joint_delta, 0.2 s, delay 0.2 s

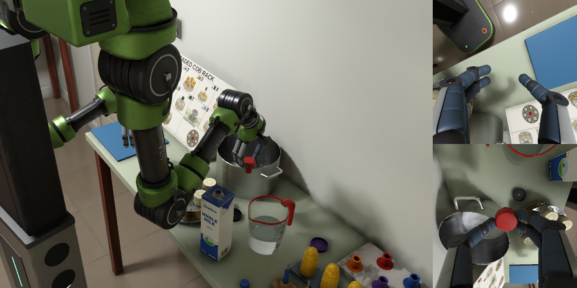R joints -9 0 119 -10 -80 -166, 504 -177 1063, 1 -1 -100, -99 12 -1, 30, tips 0 -23 145, 12 26 146, -12 24 146. L joints -8 -21 128 -33 -84 -125, 363 241 1004, 0 0 -100, 64 77 0, 48, tips 0 33 145, 12 -32 146, -12 -32 147. Torso joints 785. Base. Camera -398 -859 1902, 61 55 -57, 69 -72 3

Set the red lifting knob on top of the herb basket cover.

R350454558493483516486t500522491i500479493m500481494 L500500500500500500501t500500500i500500500m500500500 B500500500
